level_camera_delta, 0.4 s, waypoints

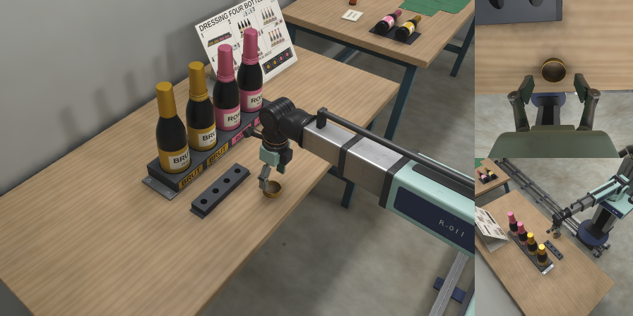R 97 856 789, 0 100 0, 63 0 78, 72. Camera 911, 0 70 71, 100 0 0

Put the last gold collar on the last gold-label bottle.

R500531499500500500500
